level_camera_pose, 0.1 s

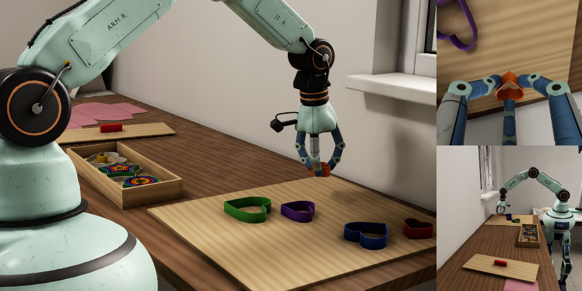R 225 397 1292, 13 99 10, 27 -13 95, 28, tips 0 -21 147, 19 11 146, -20 12 146. Base. Camera 1325, 0 26 97, 100 0 0
R556599573513599510527487595028t500500500i500500500m500500500 B500500500

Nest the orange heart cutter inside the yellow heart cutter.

R542599580512599509525488596013t500506498i494497497m506496497
